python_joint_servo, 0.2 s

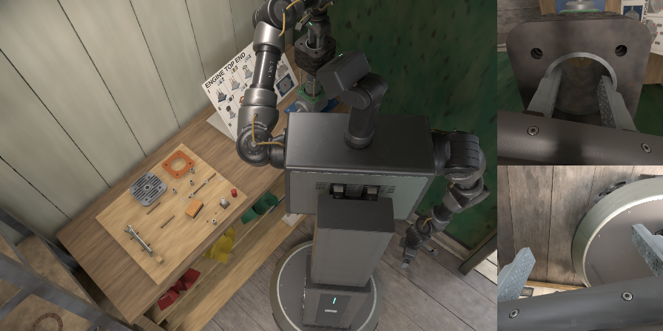R joints 17 28 -123 57 0 -25 -136, 107 -322 537, 0 0 -100, -97 26 0, 110. L joints 116 0 -127 60 -71 41 94, 640 109 1220, 0 -1 -100, 81 58 0, 41. Torso joints 890. Base. Camera -556 127 2332, 51 13 -85, 11 -99 -9
right.servo_j([0.299, 0.483, -2.150, 1.002, -0.005, -0.441, -2.372])
right.gripper.move(0.110)
left.servo_j([2.026, -0.007, -2.212, 1.042, -1.237, 0.712, 1.641])
left.gripper.move(0.041)
torso.move(0.890)
base.move(0.000, 0.000, 0.000)

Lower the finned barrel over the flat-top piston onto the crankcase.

right.servo_j([0.297, 0.482, -2.151, 0.999, -0.002, -0.441, -2.372])
left.servo_j([2.003, 0.014, -2.190, 1.076, -1.227, 0.666, 1.662])
left.gripper.move(0.070)
